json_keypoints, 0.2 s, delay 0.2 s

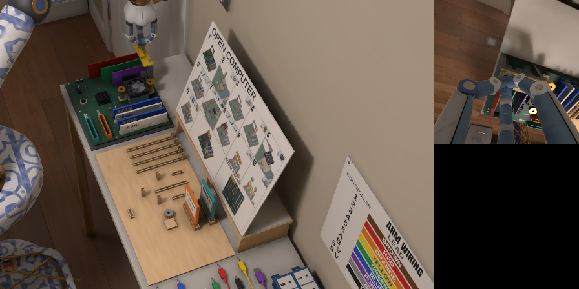R 595 306 119, 0 1 -100, -20 -98 -1, 0, tips 0 -7 144, 5 1 145, -5 1 144. Base. Camera 121 -1083 1516, 29 55 -78, 91 -40 6
{"arm": {"points": [594.9, 304.3, 238.7, 597.3, 315.3, 118.8, 593.3, 295.7, 118.6], "thumb": [0.0, -7.2, 144.3], "index": [4.9, 1.0, 144.5], "middle": [-4.7, 1.3, 144.5]}, "base": [0.0, 0.0, 0.000]}

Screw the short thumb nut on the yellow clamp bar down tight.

{"arm": {"points": [595.5, 304.4, 231.5, 622.5, 324.7, 111.5, 568.8, 284.5, 111.4], "thumb": [0.0, 22.6, 121.5], "index": [-31.4, -19.2, 105.4], "middle": [30.7, -18.2, 106.4]}, "base": [0.0, -0.2, 0.000]}
